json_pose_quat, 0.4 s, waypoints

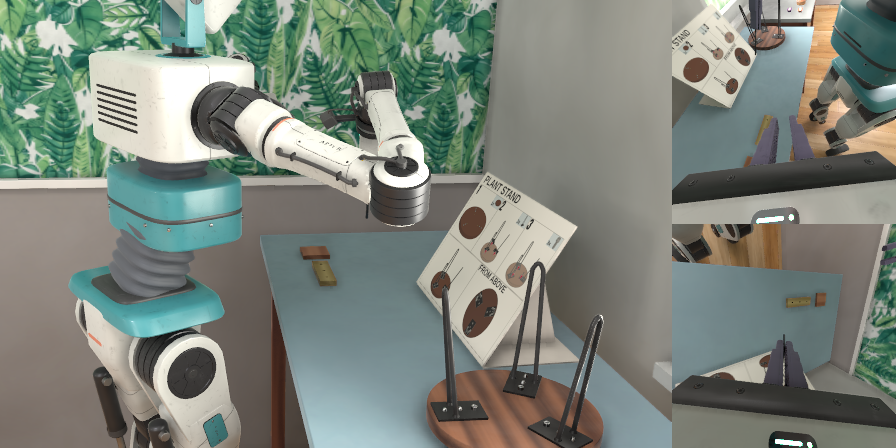R 373 -195 288, 36 42 -83, 55 62 55, 4. L 386 184 289, -13 -69 -71, -98 19 0, 21. Base. Camera -637 -1308 666, 61 74 -29, 77 -63 3
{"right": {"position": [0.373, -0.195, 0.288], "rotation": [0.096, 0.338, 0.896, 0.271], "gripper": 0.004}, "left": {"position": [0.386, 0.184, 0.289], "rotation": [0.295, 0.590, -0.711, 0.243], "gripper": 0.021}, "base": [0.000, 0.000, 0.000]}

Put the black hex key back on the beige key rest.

{"right": {"position": [0.376, -0.142, 0.299], "rotation": [0.084, 0.266, 0.909, 0.309], "gripper": 0.000}, "left": {"position": [0.387, 0.141, 0.291], "rotation": [0.296, 0.587, -0.713, 0.243]}}
